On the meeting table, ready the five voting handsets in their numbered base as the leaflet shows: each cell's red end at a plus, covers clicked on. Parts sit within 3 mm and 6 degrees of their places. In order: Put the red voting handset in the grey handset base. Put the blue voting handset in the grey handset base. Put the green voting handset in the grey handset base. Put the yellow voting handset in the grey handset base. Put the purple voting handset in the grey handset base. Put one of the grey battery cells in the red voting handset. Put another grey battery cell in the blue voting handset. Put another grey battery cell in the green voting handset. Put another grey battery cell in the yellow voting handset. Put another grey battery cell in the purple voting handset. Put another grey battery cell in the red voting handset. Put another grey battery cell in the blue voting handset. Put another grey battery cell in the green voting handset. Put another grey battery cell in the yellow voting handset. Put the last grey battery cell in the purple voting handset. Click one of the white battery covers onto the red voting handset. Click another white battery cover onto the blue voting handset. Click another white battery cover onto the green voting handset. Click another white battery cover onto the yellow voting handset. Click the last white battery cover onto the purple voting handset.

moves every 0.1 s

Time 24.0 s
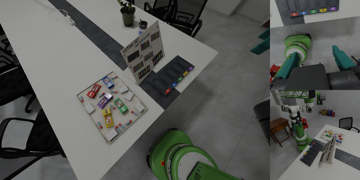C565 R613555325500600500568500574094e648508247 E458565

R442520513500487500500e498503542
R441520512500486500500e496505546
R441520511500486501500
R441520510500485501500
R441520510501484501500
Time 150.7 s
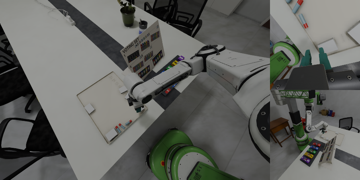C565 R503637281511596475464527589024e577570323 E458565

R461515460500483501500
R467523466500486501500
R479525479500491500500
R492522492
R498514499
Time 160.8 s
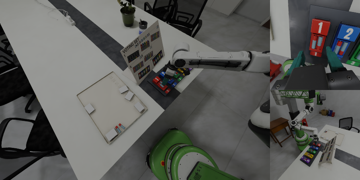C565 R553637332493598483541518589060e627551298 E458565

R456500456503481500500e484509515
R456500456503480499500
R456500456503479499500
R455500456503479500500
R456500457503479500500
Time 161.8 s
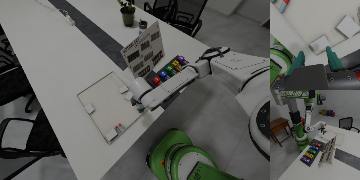C565 R505637285502600494468506595060e586570320 E458565

R455500457502482501500
R455500457502482501500
R455502456502483501500
R456505457502485502500
R459513460502487502500
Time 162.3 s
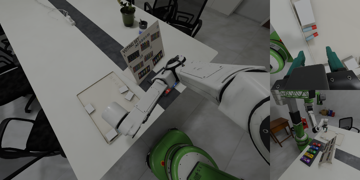C565 R481639262501600499441502581060e550581318 E458565

R465521466501489502500
R478524479501493501500
R491522492
R498514499500500501500
hold
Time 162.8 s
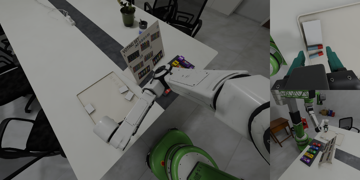C565 R473649255501600500434500575060e537586310 E458565

hold
hold
hold
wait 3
R500507500500501500500
R500515500
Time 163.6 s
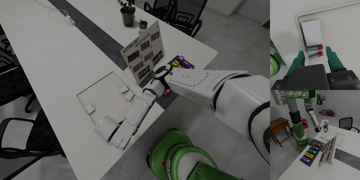C565 R473651255500600500435500576060e538586310 E458565

R500516500500501500500
R500513500
R500507500
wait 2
R500500500500500500477
hold
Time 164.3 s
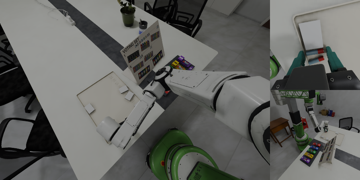C565 R473656255500600500435500576060e538588309 E458565

hold
hold
hold
hold
hold
hold
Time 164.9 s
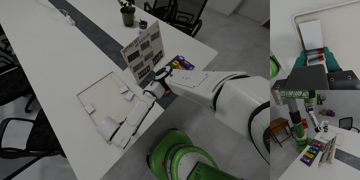C565 R473656255500600500435500576049e538588309 E458565

R501488501
R503476503500502500500
R512464511500508500500
R522460522499515500500
R534469533499521499500
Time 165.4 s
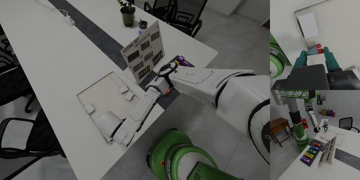C565 R478642260499600499444500583049e545585313 E458565

R543482540499525499500
R546491544500529499500
R547497545499531499500
R548500545499533499500
R548500546499534499500
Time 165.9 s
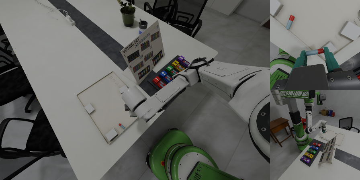C565 R502637282499600498495502600049e582579315 E458565

R547500545499535499500
R547500545499536500500
R547500545499537500500
R546500545499538500500
R546500545499538501500
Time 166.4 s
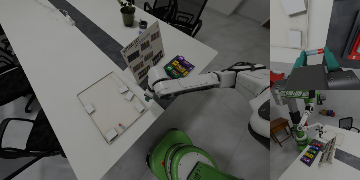C565 R524637304498600496553504585049e613572300 E458565

R546499545499538501500
R547500545500538500500
R546500546500538500500
R546500546500538501500
R546499546500537501500
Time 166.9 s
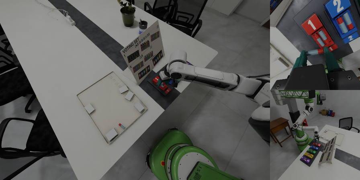C565 R549637328494600498595506530049e625571283 E458565

R546499545500536501500
R546500545501534501500
R547500546501533501500
R547500546501532500500
R547500545501529500500e496498511
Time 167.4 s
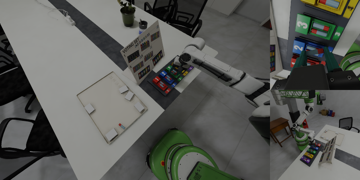C565 R577637355492600503591509461049e625573280 E458565

R546500545501527500500e496494516
R545502544501524500500e494494520
R541506541501521500500e492495521
R529510530501513500500e492497517
R517512518e494499511
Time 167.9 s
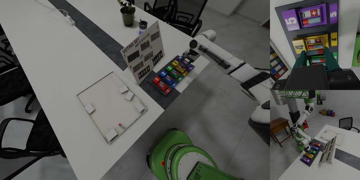C565 R599640376493600506568510427049e621571289 E458565

R507509508e497500505
hold
hold
R499500500500500500500
hold
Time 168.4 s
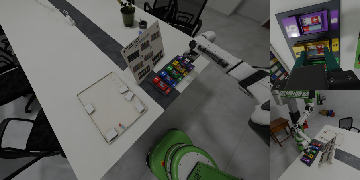C565 R600642378493600507568510427049e621571291 E458565

R499504499
R499509499
R499511499
R500509499
R500507500
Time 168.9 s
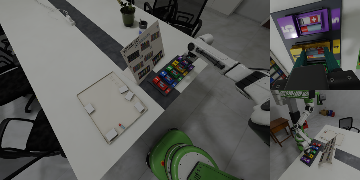C565 R600646378493600507568510427049e619572291 E458565

R500506500500501500500
hold
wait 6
R500500499500500500510
R500500499500500500506
hold
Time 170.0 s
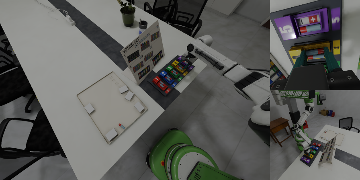C565 R600648378493600507568510427049e619573291 E458565

hold
hold
hold
hold
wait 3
R498489498
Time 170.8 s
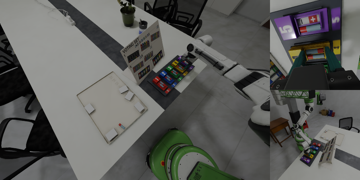C565 R600648378493600507568510427055e619573291 E458565

R494479495500498500500
R483476483500492500500e512494488
R470479470500485500505e513497482
R461485461500478499500e511500480
R457492457499472499500e508502483
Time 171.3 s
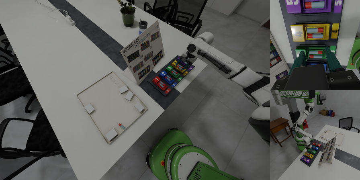C565 R588638366493600506581509442055e624572283 E458565

R455498456499469499500e506501487
R455500455499467499500e505498492
R455500455499465499500e504496497
R455500455499463499500e502495502
R455500456499461499500e501494508
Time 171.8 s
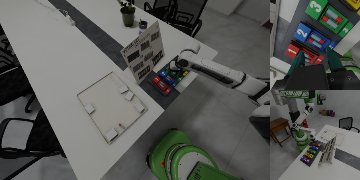C565 R565637343493600501600507500060e627571280 E458565

R456500456499460499500e498494514
R456501456499459499500e495494520
R456500456500459499500e491494525
R456500456500459499500
R456500456500458500500
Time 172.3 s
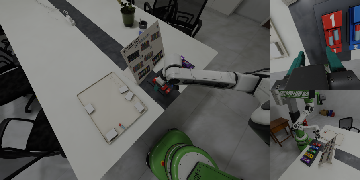C565 R541637319497600497572505569060e622568291 E458565

R456500457501458500500
R456499457501459500500
R456499456501459500500
R456500456501460500500
R456500457501461500500
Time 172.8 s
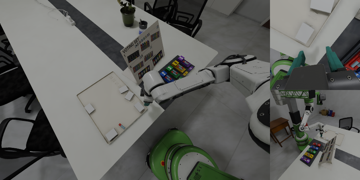C565 R520637298500600497511503599060e601570311 E458565

R455500457501462500500
R455499457501464500500
R456500456500466501500
R456502457500469501500
R457505458501471501500
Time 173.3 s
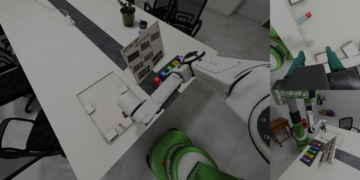C565 R494638273501600499442501581060e564576321 E458565

R460514461501474501500
R466522466500478501500
R478524479500487501500
R491521492500495501500
R498513499
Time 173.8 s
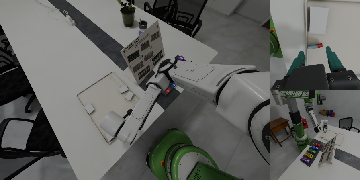C565 R479647259500600501419500559060e542582316 E458565

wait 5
R500500501
hold
R500500501
hold
hold
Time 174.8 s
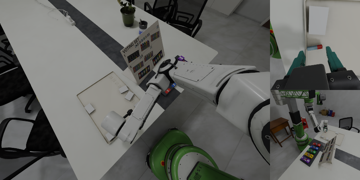C565 R479649259500600500419500559060e543582316 E458565

R500507500
R500514499
R500516499
R501513500
R501507500
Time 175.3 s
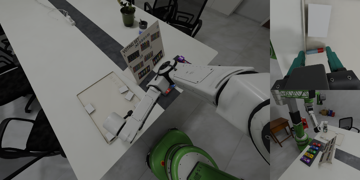C565 R479655259500600500419500559060e543583315 E458565

hold
hold
R500500500500500500477
hold
hold
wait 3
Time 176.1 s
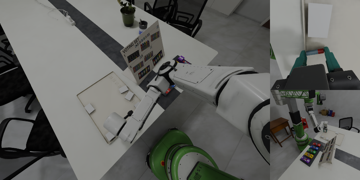C565 R479656259500600500419500559049e543583314 E458565

hold
hold
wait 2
R500488500
R502476502500501500500
R512465511499508499500
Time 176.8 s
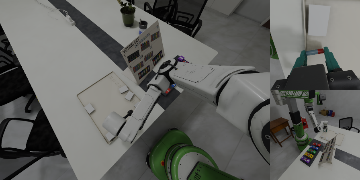C565 R479651260500600500419500559049e543582316 E458565

R523460522499515499500
R534468533500521499500
R542481541500525499500
R546492544499528499500
R547497545499530499500
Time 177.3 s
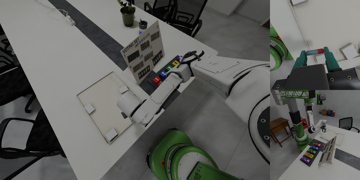C565 R498637277500600499448501586049e571575321 E458565

R547500545499532499500e574486485
R547500545499533499500
R547500544499534499500
R546500545500535500500
R546500545499537500500
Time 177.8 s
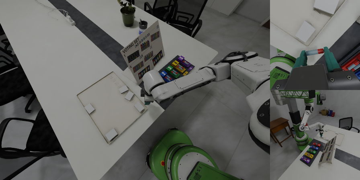C565 R523637301499600497508503600049e607567309 E458565

R547500545499538500500
R546499545499538500500
R546499545500538500500
R546500546500538500500
R546500546500538500500
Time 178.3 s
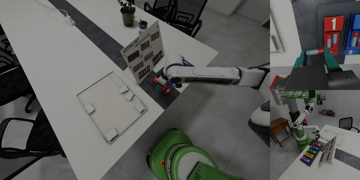C565 R545637323497600496566505575049e626563291 E458565

R546499545499538501500
R546499545500538501500
R546500545500537501500
R546500545500536501500
R546499546501535501500
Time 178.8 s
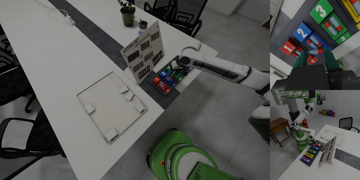C565 R570637347493600498599507514049e629565283 E458565

R546499546501534500500e496502506
R546500546500532500500e494498513
R546500546501531500500e493497517
R546500546501529500500e491496520
R546500546501527500500e488494525
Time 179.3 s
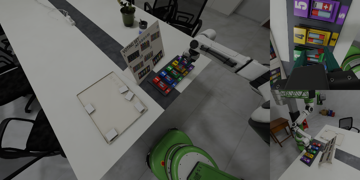C565 R595637371492600503589508455049e625565290 E458565

R545503545501524500500e484492530
R541506541501520500500e481492531
R529510529502512499500e483496525
R516512517501504499500
R507508508501500499500
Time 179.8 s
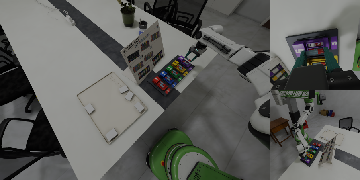C565 R615642391493600507568510427049e616562304 E458565

R501503503
hold
hold
R500504499
R500509499
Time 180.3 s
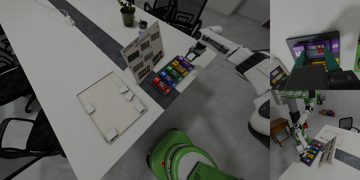C565 R616643392494600507568510427049e615563305 E458565

R499511499
R499509500
R500507500
R500505500
hold
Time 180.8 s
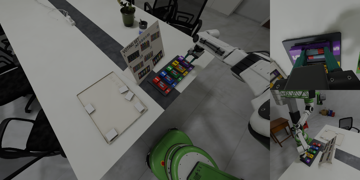C565 R616648392494600507568510427049e613565305 E458565

hold
R500500500
hold
R500500500500500500510
R500500500500500500506
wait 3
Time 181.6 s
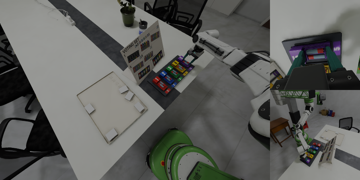C565 R615648392494600507568510427058e613565306 E458565

hold
hold
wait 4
R500499499
hold
R501500499
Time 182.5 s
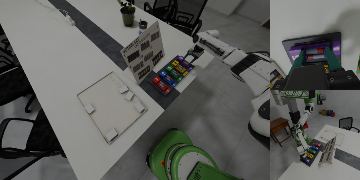C565 R616648392494600507568510427055e613565305 E458565

hold
hold
R497489498
R492479495
R478475486e519497483
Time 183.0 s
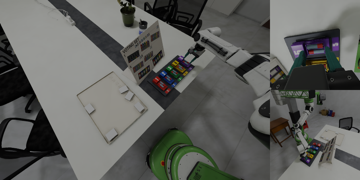C565 R613643390494600507568510427055e616564303 E458565

R463479477499499500500e518501478
R452486470499497500500e512509477
R448493467499497500500e506513480
R445498466498496499500e501514484
R446500466498496499500e498514488
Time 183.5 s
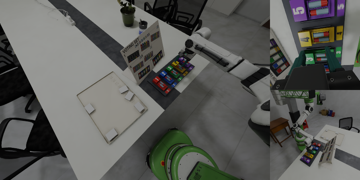C565 R587637374495600506572508431055e622568292 E458565

R445501466499496500500e495515491
R446500466499496500500e493514493
R446500465498496499500e490514497
R446500466498495499500e487513501
R446500466499495499500e485514503
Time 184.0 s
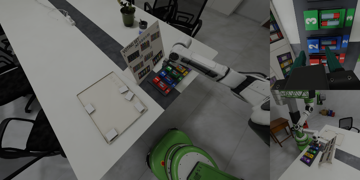C565 R558637356496600503577505437055e617576289 E458565

R446500466499496499500e483514506
R446501466499496499500e480514508
R446500467499495499500e476514510
R446500467499495499500e473514511
R446500466499496499500e470515512
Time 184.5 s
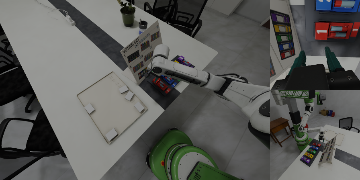C565 R529637338498600502582503443055e606584293 E458565

R447500466499496499500e466515512
R446500466499496499500e463515511
R446502466499496500500e462510515
R447504467499497500500e462503521
R451512469499497499500e462505516
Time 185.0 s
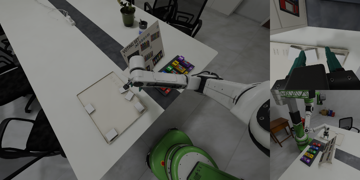C565 R501639320500600500586500449055e586589302 E458565

R457519473500497499500e463509505
R473522482e476510497
R488521493e491506495
R497513499e499503497
R500504500500500501500
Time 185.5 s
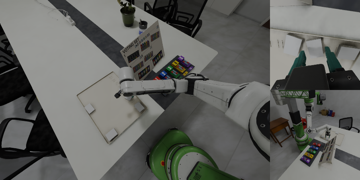C565 R491648314501600500587500451055e575593302 E458565

hold
hold
R499506499
R498512498
R498516497
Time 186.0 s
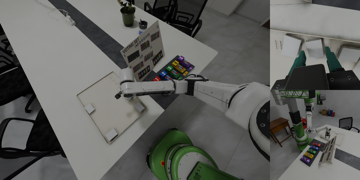C565 R490651313500600500587500451055e575593301 E458565

R499517498
R500514500
R501510500
R500506500
R500502500
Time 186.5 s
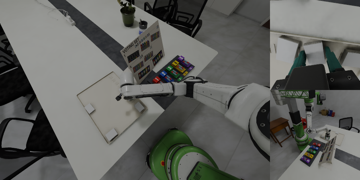C565 R490658313500600500587500451055e574595299 E458565

hold
R500499500500500500478
hold
hold
hold
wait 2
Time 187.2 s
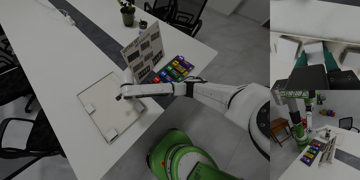C565 R490657313500600500587500451045e574595299 E458565

hold
hold
R501488500
R504475501500498500500e505493509
R515462505500490499500e515483517
R529457510500480498500e527474522
